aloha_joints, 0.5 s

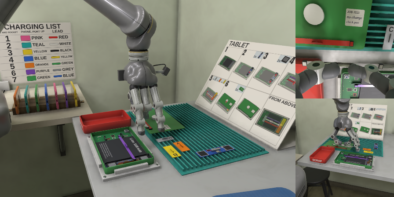R joints -27 37 -63 111 20 66 29, 514 -199 856, -1 -3 -100, -19 -98 4, 12, tips 0 -20 158, 30 95 176, 0 15 161, -30 96 176. Torso joints 637. Camera 146 -830 1152, 51 81 -31, 85 -53 0
[-0.469, 0.654, -1.104, 1.935, 0.349, 1.152, 0.503, 0.08, 0.000, -0.020, 0.158, 0.030, 0.095, 0.176, 0.000, 0.015, 0.161, -0.030, 0.096, 0.176, 0.637]

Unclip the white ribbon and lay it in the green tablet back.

[-0.502, 0.758, -1.047, 1.830, 0.404, 1.165, 0.614, 0.00, 0.000, -0.017, 0.157, 0.030, 0.111, 0.168, 0.000, 0.011, 0.158, -0.030, 0.111, 0.167, 0.637]
